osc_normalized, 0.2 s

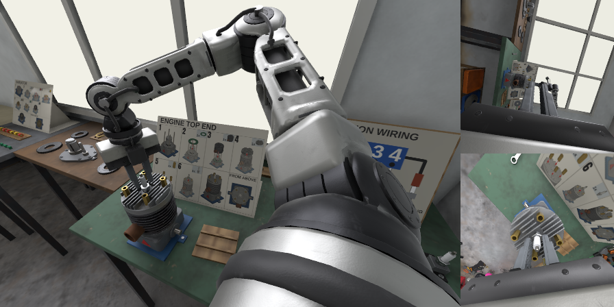R 437 -251 221, 0 0 -100, -29 -96 0, 22. L 480 269 219, 36 -93 0, 0 0 100, 13. Base. Head -60 34. Camera 84 -77 525, 41 -72 -57, -87 -50 0

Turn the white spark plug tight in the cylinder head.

[-0.002, 0.002, -0.001, 0.001, 0.004, 0.673, 0.61, 0.000, 0.000, 0.000, 0.000, 0.000, 0.000, 0.77, 0.000, 0.000, 0.000, 0.000, 0.000]
